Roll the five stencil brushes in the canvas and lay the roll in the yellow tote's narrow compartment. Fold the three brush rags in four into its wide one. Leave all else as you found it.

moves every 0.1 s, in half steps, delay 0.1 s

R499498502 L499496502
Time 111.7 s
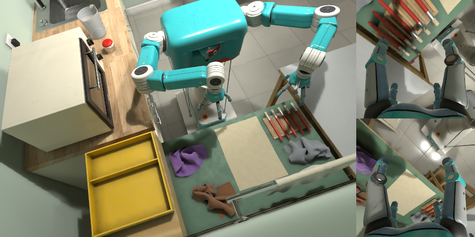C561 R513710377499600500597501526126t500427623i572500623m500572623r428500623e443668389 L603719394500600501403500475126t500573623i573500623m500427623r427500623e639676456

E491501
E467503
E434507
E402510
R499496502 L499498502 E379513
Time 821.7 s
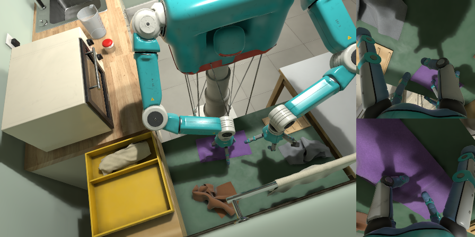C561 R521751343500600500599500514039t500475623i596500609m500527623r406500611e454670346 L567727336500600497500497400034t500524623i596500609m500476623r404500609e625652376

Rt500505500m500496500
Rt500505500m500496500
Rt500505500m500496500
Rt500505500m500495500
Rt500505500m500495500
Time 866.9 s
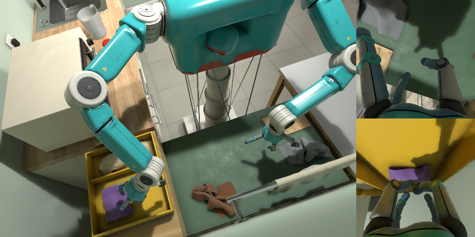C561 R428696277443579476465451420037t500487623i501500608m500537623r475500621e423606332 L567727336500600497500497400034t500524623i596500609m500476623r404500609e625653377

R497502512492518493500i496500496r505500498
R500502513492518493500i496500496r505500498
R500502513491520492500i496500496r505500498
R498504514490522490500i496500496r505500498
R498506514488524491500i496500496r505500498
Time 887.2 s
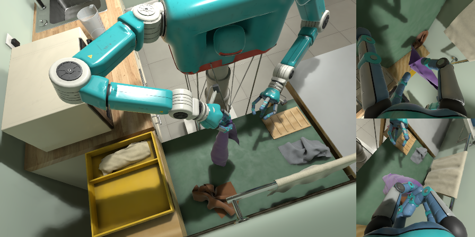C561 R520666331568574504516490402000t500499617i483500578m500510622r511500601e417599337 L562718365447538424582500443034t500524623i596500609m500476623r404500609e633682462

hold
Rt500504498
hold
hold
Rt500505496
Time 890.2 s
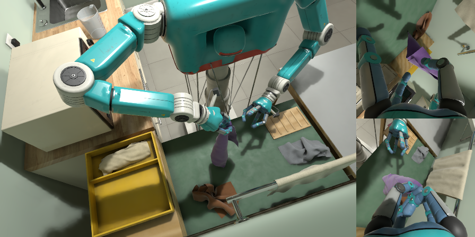C561 R520672332568574504516490402000t500499617i483500578m500510623r511500601e418603335 L547720356432526431570493428034t500524623i596500609m500476623r404500609e632686441

R500508500 L471502483492512502500
R500508502t500505496 L473502483494510500500
R500506502 L473502487494508500500
R500504502 L474500489494508502500
R500504500t500505497 L478500489496506502500
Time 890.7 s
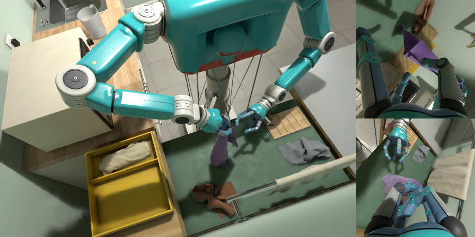C561 R520674331568573504516490402000t500499617i483500578m500510622r511500601e419604335 L539720351425521437562489423034t500524623i596500609m500476623r404500609e630686431

R500504500 L480500489496506500500
R500502502 L482502491496506500500
R498502502t500504498 L486500493496504500500
L486498495498504500500
hold
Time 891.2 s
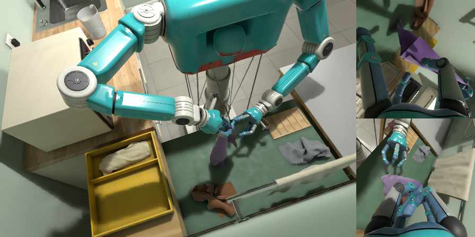C561 R520676331568574504516490402000t500499617i483500578m500510623r511500601e419605335 L534721348422518440558486420034t500524623i596500609m500476623r404500609e627687425

R500498502t500505496 L498500500
hold
hold
hold
Rt500506496
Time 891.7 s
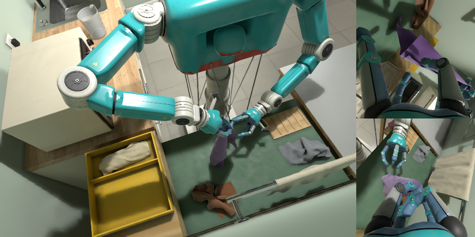C561 R520676331568574504516490402000t500499617i483500578m500510623r511500601e419605335 L534721348422518441558486419034t500524623i596500609m500476623r404500609e627687425

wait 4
Rt500505496
hold
hold
Rt500505497
hold
L500498500498502500500
Rt500504498 L498500496498508502500
L496504492500516502500
L495508488500520500500
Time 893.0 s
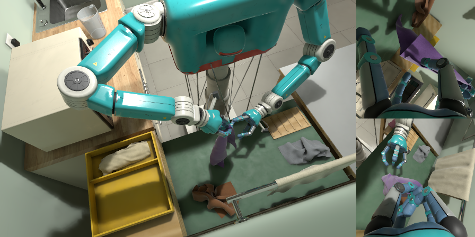C561 R520676332568574504516490402000t500499617i483500578m500510623r511500601e419605335 L533722347418517446552486416034t500524623i596500609m500476623r404500609e628684419

Rt500505496 L495508488500520500500
L492508490500524500500
L490506490500526498500
L488504491500526498500e491464428
Rt500506496 L488502493500522500500e487470437
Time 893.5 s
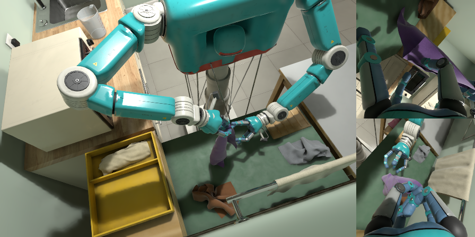C561 R520676331568574504516490402000t500499617i483500578m500510622r511500601e419605335 L530725345408518466532486406034t500524623i596500609m500476623r404500609e628676400

L488500495500514500500e486484463
R500496504 L484498499
L484498503
L484498505
Rt500505496 L484498505
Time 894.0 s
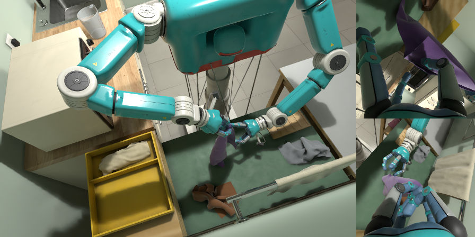C561 R520676332568574504516490402000t500499617i483500578m500510623r511500601e419605335 L526726345406518472526486405034t500524623i596500609m500476623r404500609e625674396

L484498507
L486498507
Rt500505497 L486498509
L486498509
L488498509
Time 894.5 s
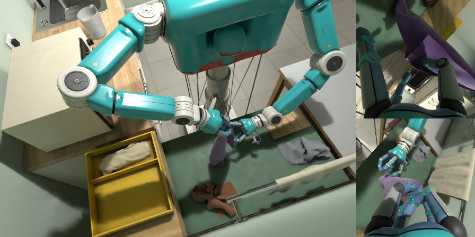C561 R520676332568574504516490402000t500499617i483500578m500510623r511500601e419605335 L522726347406518471526486405034t500524623i596500609m500476623r404500609e623676396

Rt500504498
hold
hold
Rt500505496
hold
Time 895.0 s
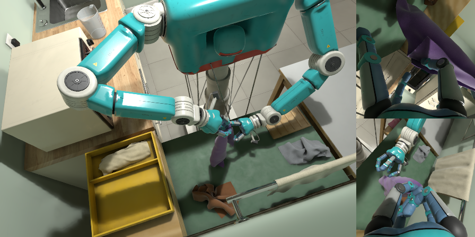C561 R520676332568574504516490402000t500499617i483500578m500510623r511500601e419605335 L522726347406518471526486405034t500524623i596500609m500476623r404500609e622676397

hold
hold
Rt500506496
hold
hold
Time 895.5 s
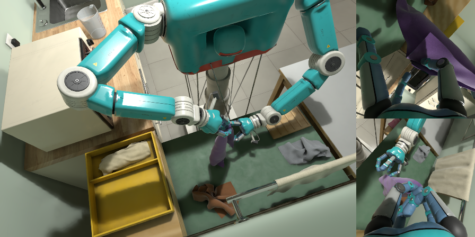C561 R520676332568574504516490402000t500499617i483500578m500510622r511500601e419605335 L522726347406518471526486405034t500524623i596500609m500476623r404500609e622676397

hold
hold
Rt500505496
hold
L496498502
Rt500505497 L490498502
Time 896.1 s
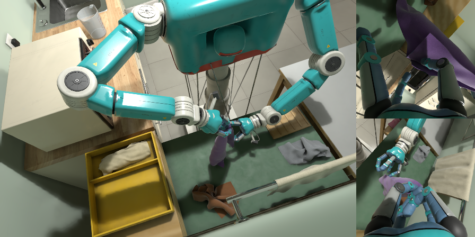C561 R520676332568574504516490402000t500499617i483500578m500510622r511500601e419605335 L521726347406518471526486405034t500524623i596500609m500476623r404500609e622676397

L486498503
L486498503
Rt500504498 L486498501
L486498501
L490498502
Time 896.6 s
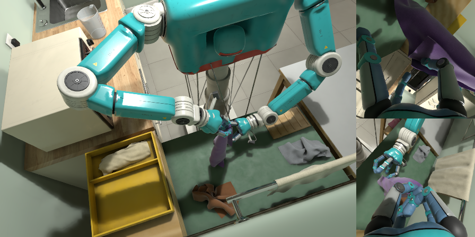C561 R520676332568574504516490402000t500499617i483500578m500510623r511500601e419605335 L518726347406518471526486405034t500524623i596500609m500476623r404500609e620678396

Rt500505496 L496498502
hold
hold
hold
Rt500506496
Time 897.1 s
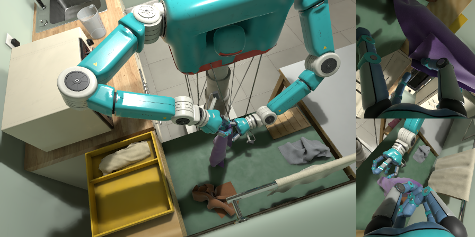C561 R520676332568574504516490402000t500499617i483500578m500510622r511500601e419605335 L517726348406518471526486405034t500524623i596500609m500476623r404500609e619678396

hold
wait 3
Rt500505496
L500498502500498500500t500497500m500503500
L498498502500492500500t500495500m500504500
Rt500505497 L496498502500486500500m500504500
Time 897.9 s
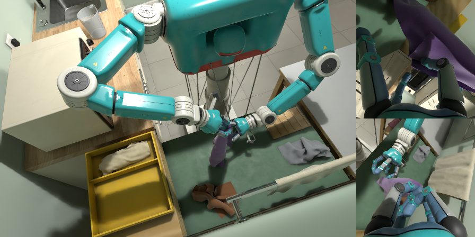C561 R520676332568574504516490402000t500499617i483500578m500510622r511500601e419605335 L517726347406518470528486405032t500523623i596500609m500477623r404500609e619679398

L494498502500480500500t500495500m500504500
L494496500500474500500t500495500m500504500
Rt500504498 L494496498500472500500m500504500
L496498498500470500500t500495500m500505500
L500498498500474500500t500495500m500505500
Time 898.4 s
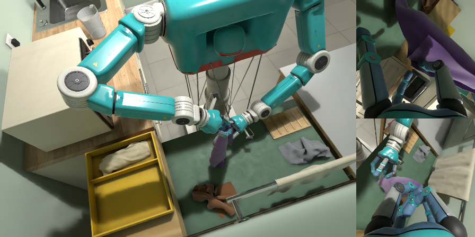C561 R520676332568574504516490402000t500499617i483500578m500510623r511500601e419605335 L516726346417518448550486415018t500515623i596500609m500483623r404500609e614689415

Rt500505496 L500496496500478500500m500505500
L500496494500482500500t500495500m500505500
L502498494500486500500t500495500m500505500
L502498498498492500500t500495500m500505500
Rt500506496 Lt500495500m500505500
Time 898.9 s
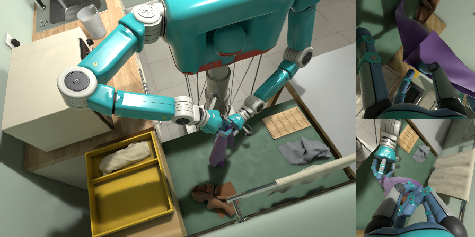C561 R520676332568574504516490402000t500499617i483500578m500510622r511500601e419605335 L517725344425518436562486423006t500508623i596500609m500489623r404500609e608694425

Lt500495500m500505500
L500498500t500495500m500506500
Lt500494500m500507501
Lm500509501
Rt500505496 Lt500492496m500512496
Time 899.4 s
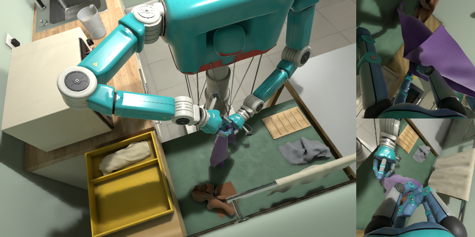C561 R520676332568574504516490402000t500499617i483500578m500510623r511500601e419605335 L517725344426518436563486423001t500505626i596500609m500491627r404500609e607694426

Lt500484491i498500501m500524487r502500502
Lt500477485i496500504m500534477r505500504
Rt500505497 Lt500476484i493500505m500537475
Li494500505r505500504
Li495500504r505500504
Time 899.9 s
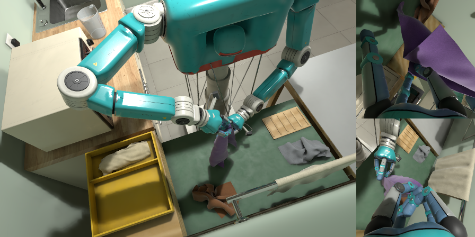C561 R520676332568574504516490402000t500499617i483500578m500510622r511500601e419605335 L517725344425518436563486423000t500504625i590500614m500492628r408500612e607694426

Rt500504498 Li494500504r505500504
Li496500503r506500504
Lr506500504
Rt500505496 Li498500501
Li499500500r505500503
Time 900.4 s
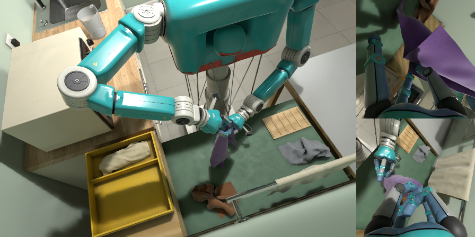C561 R520676332568574504516490402000t500499618i483500578m500510623r511500601e419605335 L517725344425518436563486423000t500504625i585500618m500492628r415500617e607694426

hold
Li498500501
Rt500506496 Li496500502r502500501
Li495500503r502500501
hold
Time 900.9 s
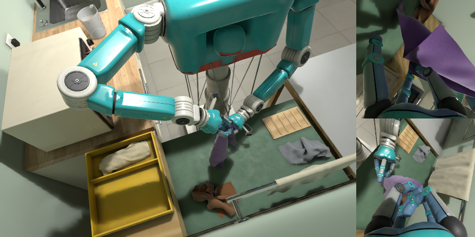C561 R520676332568574504516490402000t500499617i483500578m500510622r511500601e419605335 L517725344425518436563486423000t500504625i581500619m500492628r420500620e607694426

Li497500502r502500501
Li498500501
Rt500505496 Li499500500
Li500500499r501500500
Li500500499
Rt500505497 Li498500501r501500500
Lr502500501
hold
Rt500504498
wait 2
Rt500505496
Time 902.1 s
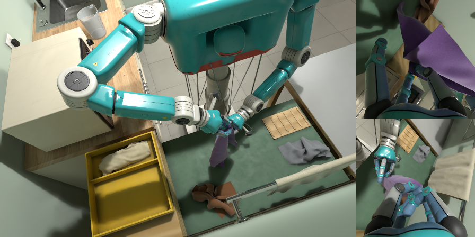C561 R520676332568574504516490402000t500499618i483500578m500510623r511500601e419605335 L517725344425518436563486423000t500504625i575500622m500492628r424500622e607694426

hold
hold
hold
Rt500506496
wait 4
Rt500505496
hold
hold
Rt500505497
hold
hold
Rt500504498
hold
hold
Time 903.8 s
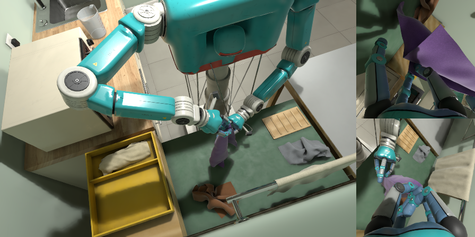C561 R520676332568574504516490402000t500499618i483500578m500510623r511500601e419605335 L517725344425518436563486423000t500504625i575500622m500492628r424500622e607694426

Rt500505496
hold
hold
hold
Rt500506496
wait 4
Rt500505496
hold
hold
Rt500505497
hold
hold
Rt500504498
hold
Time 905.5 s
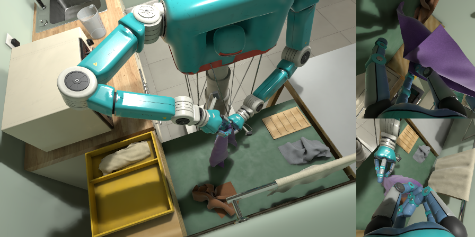C561 R520676332568574504516490402000t500499617i483500578m500510623r511500601e419605335 L517725344425518436563486423000t500504625i575500622m500492628r424500622e607694426

hold
Rt500505496
hold
hold
hold
Rt500506496
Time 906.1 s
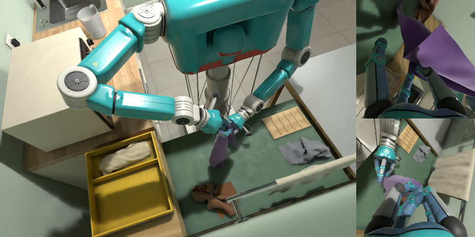C561 R520676332568574504516490402000t500499617i483500578m500510623r511500601e419605335 L517725344425518436563486423000t500504625i575500622m500492628r424500622e607694426

hold
hold
hold
Rt500505496
hold
hold
hold
Rt500505497
hold
hold
Rt500504498
hold
hold
Rt500505496
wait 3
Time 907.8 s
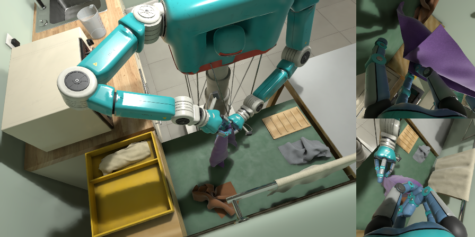C561 R520676332568574504516490402000t500499617i483500578m500510622r511500601e419605335 L517725344425518436563486423000t500504625i575500622m500492628r424500622e607694426

Rt500506496
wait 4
Rt500505496
hold
hold
Rt500505497
hold
hold
Rt500504498
hold
hold
Rt500505496
hold
hold
hold
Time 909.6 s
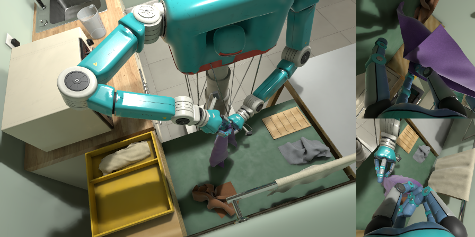C561 R520676332568574504516490402000t500499617i483500578m500510622r511500601e419605335 L517725344425518436563486423000t500504625i575500622m500492628r424500622e607694426

Rt500506496
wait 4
Rt500505496
hold
hold
Rt500505497
hold
hold
Rt500504498
hold
hold
Rt500505496
hold
hold
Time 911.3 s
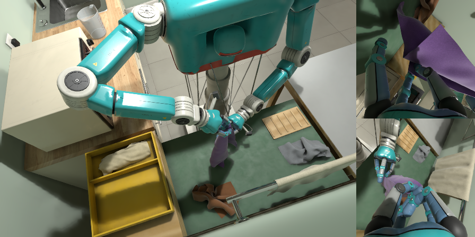C561 R520676332568574504516490402000t500499617i483500578m500510623r511500601e419605335 L517725344425518436563486423000t500504625i575500622m500492628r424500622e607694426

hold
Rt500506496
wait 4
Rt500505496
hold
hold
Rt500505497
hold
hold
Rt500504498
hold
hold
Rt500505496
hold
hold
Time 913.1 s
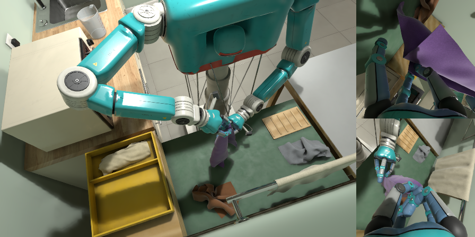C561 R520676332568574504516490402000t500499617i483500578m500510623r511500601e419605335 L517725344425518436563486423000t500504625i575500622m500492628r424500622e607694426

hold
Rt500506496
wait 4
Rt500505496
hold
hold
Rt500505497
hold
hold
Rt500504498
hold
hold
Rt500505496
hold
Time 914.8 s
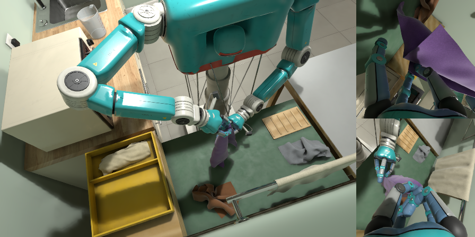C561 R520676332568574504516490402000t500499618i483500578m500510623r511500601e419605335 L517725344425518436563486423000t500504625i575500622m500492628r424500622e607694426

Le494502508
hold
Rt500506496 L500498502502500500500
L500498502e494502508
Le492504510
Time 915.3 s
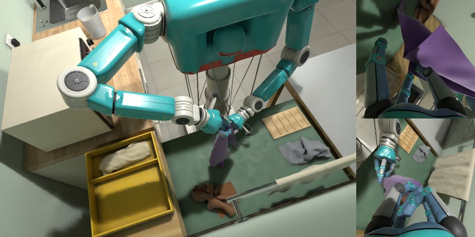C561 R520676332568574504516490402000t500499617i483500578m500510622r511500601e419605335 L517725344426518436563486423000t500504625i575500622m500492628r424500622e607694427

hold
hold
Rt500505496 Le489504512
L498496502
R502496494502506504500 L494490504506496500500
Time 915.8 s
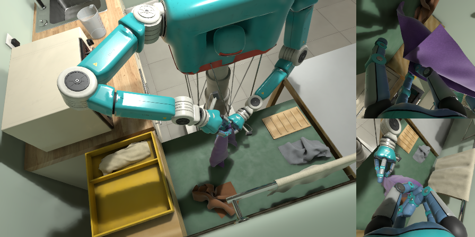C561 R520676332568574504516490402000t500499617i483500578m500510622r511500601e419605335 L517725344426518436563486424000t500504625i575500622m500492628r424500622e605695429

R505494488504514508500t500505497 L498486506512492503500e555474434
R509494484506516508500 L504488506514490503500e553468428
R509494482506518510500 L504488508516490503500
R507494484506520510500t500504498 L499486512516490501500
R507494484506520510500e522488491 L497482512516490501500
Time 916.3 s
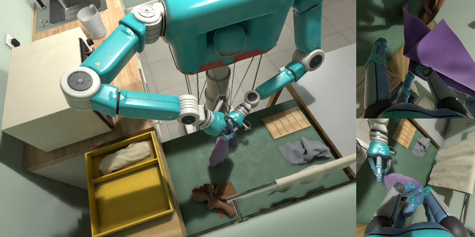C561 R522675327561579497501496400000t500499617i483500578m500510623r511500601e423604333 L517723346431526432570498428000t500504625i575500622m500492628r424500622e616688413

R507496482506520510500 L500482510518490503500
R509496480505522512500t500505496 L500482510520490503500
R509496480507524512500 L498478510522488503500
R509496480507524512500 L495476512522486503500
R509498478507526514500 L497476512524486503500
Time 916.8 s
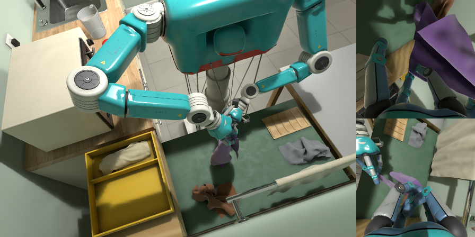C561 R524675321550586491480501402000t500499617i483500578m500510623r511500601e430602330 L517718349438538431577513438000t500504625i575500622m500492628r424500622e618684406

R511498478509528514500t500506496 L497472512524486503500
R511500476509530514500 L498470510524486503500
R511502476509530516500 L498470510526484503500
R511502476509530516500 L499468512528484503500
R511502478509530516500e548490492 L500466510528484505500e489492479
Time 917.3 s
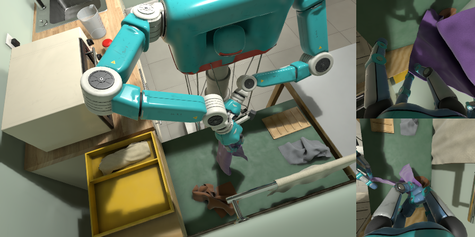C561 R527676314534593487453505412000t500499617i483500578m500510623r511500601e441600327 L517711352446553435584529454000t500504625i575500622m500492628r424500622e617682402

R509504478507530516500t500505496 L500466508528484505500
R509506478507530516500 L500464506528484503500
R511506480509530516500 L500464506526484503500
R511506482509530516500t500505497 L498464506526484503500
R509506484509530514500 L500464504526484503500
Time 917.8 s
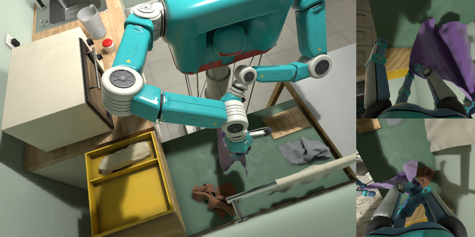C561 R529678308514598488429502430000t500499617i483500578m500510623r511500601e455600325 L517702354453567443588541477000t500504625i575500622m500491628r424500622e612681397

R507508484507528514500 L500464504526486503500
R507508484507526514500t500504498 L500466504524486503500
R507506488507526514500 L502468502522486503500
R506506490507524512500 L502470500522488503500
R506508490505522512500t500505496 L500470498520488503500e483486477
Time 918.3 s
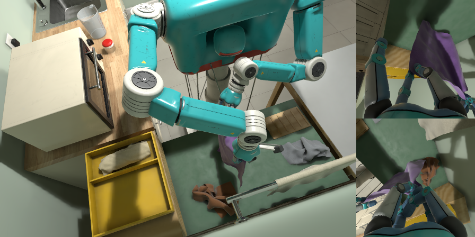C561 R531681304499600494413496450000t500499618i483500578m500510623r511500601e466603325 L517694355458578454588547498000t500504625i575500622m500491628r424500622e606680393

R504508492506522510500 L500470498518488503500e485484475
R504506492506522510500 L502472498518490503500
R504506494506520510500 L502474498518490501500
R504506494506518510500t500506496 L502476498516490501500
R502506494506516508500 L500476498516490503500
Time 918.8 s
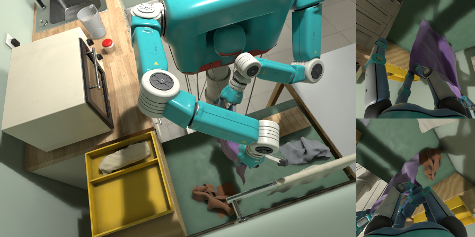C561 R532684302488599501406489468000t500499617i483500578m500510623r511500601e474607326 L518687354460585464587547515000t500504625i575500622m500491628r424500622e601677388

R504506496506516508500 L502478498514492503500
L500484500508494500500
R500498500500504502500
Rt500505496 L500496502500500500500
hold
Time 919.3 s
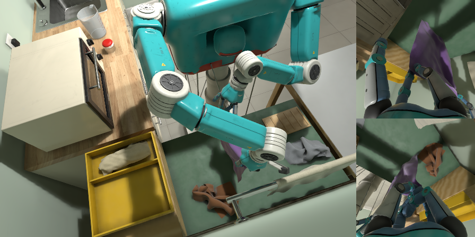C561 R532685301484599505404486475000t500499617i483500578m500510623r511500601e478609327 L518685354461587468586547522000t500504625i575500622m500491628r424500622e599676387

hold
Rt500505497
hold
hold
Rt500504498
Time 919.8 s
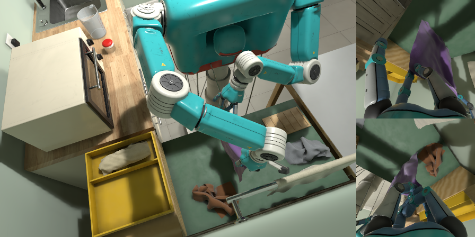C561 R532685301484599505404486475000t500499617i483500578m500510623r511500601e478609327 L518684354461586468586547522000t500504625i575500622m500491628r424500622e599676387

hold
hold
Rt500505496
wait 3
Rt500506496
hold
hold
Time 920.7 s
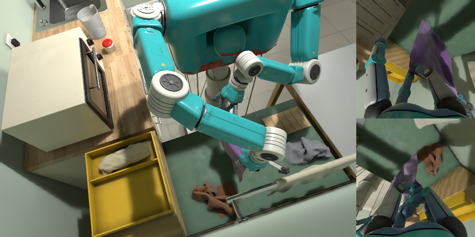C561 R532685301484599505404486475000t500499617i483500578m500510623r511500601e478609327 L518685354461586468586547522000t500504625i575500622m500491628r424500622e599676387

hold
hold
Rt500505496
hold
hold
Rt500505497
hold
hold
Rt500504498
hold
hold
Rt500505496
hold
hold
hold
Rt500506496
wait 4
Rt500505496
hold
hold
Rt500505497
hold
hold
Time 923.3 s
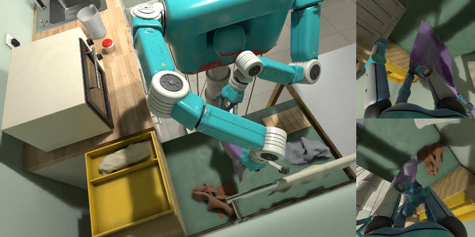C561 R532685301484599505404486475000t500499618i483500578m500510623r511500601e478609327 L518685354461586468586547522000t500504625i575500622m500491628r424500622e599676387

Rt500504498
hold
hold
Rt500505496
hold
hold
hold
Rt500506496
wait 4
Rt500505496
hold
hold
Rt500505497
hold
hold
Rt500504498
hold
hold
Rt500505496
hold
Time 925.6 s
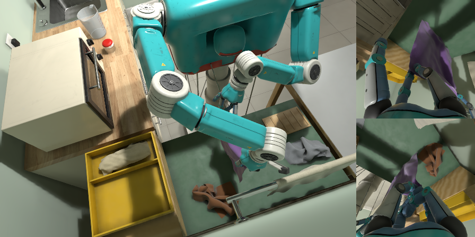C561 R532685301484599505404486475000t500499617i483500578m500510623r511500601e478609327 L518685354461586468586547522000t500504625i575500622m500491628r424500622e599676387

hold
hold
Rt500506496
hold
hold
hold
Rt500505496
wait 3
Rt500505497
hold
hold
Rt500504498
hold
L498498504
Rt500505496 L498498508
L497498512
L495496512
L496496510
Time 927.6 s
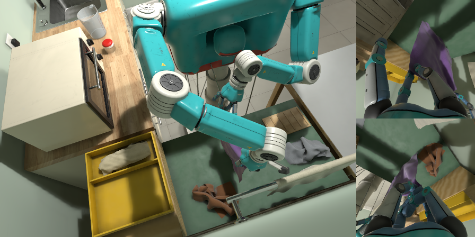C561 R532685301484599505404486475000t500499617i483500578m500510623r511500601e478609327 L518685356461586468586547522000t500504625i575500622m500491628r424500622e598676387

Rt500506496
hold
L500498502
hold
hold
Rt500505496
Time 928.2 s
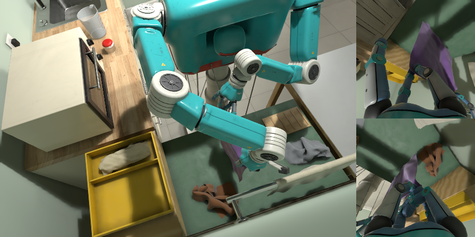C561 R532685301484599505404486475000t500499617i483500578m500510623r511500601e478609327 L518685356461586468586547522000t500504625i575500622m500491628r424500622e598676387

hold
hold
Rt500505497
hold
hold
Rt500504498
hold
hold
Rt500505496
hold
hold
hold
Rt500506496
hold
hold
hold
Rt500505496
hold
hold
hold
Rt500505497
hold
hold
Rt500504498
hold
hold
Rt500505496
hold
hold
hold
Rt500506496
hold
hold
hold
Rt500505496
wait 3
Rt500505497
hold
hold
Rt500504498
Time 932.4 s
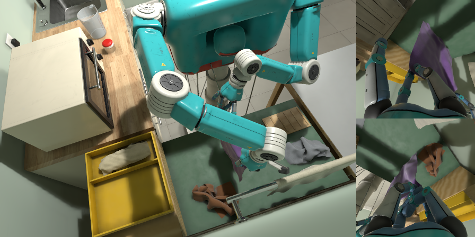C561 R532685301484599505404486475000t500499617i483500578m500510623r511500601e478609327 L518685356461586468586547522000t500503625i575500622m500491628r424500622e598676387

hold
hold
Rt500505496
hold
hold
hold
Rt500506496
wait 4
Rt500505496
hold
hold
Rt500505497
hold
hold
Rt500504498
hold
hold
Rt500505496
hold
hold
hold
Rt500506496
hold
hold
hold
Rt500505496
hold
hold
hold
Rt500505497
hold
hold
Rt500504498
hold
hold
Rt500505496
